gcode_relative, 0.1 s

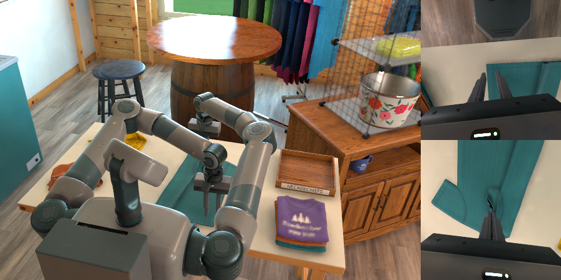R 722 -30 74, 0 0 -100, 1 100 0, 3. L 423 -137 42, 0 0 -100, -7 100 0, 28. Base. Camera -588 -347 1045, 82 18 -55, 23 -97 2

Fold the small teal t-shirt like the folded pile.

T1 G91 G1 X0.0 Y1.0 Z0.6 A0.0 B0.0 C0.0 S5.3
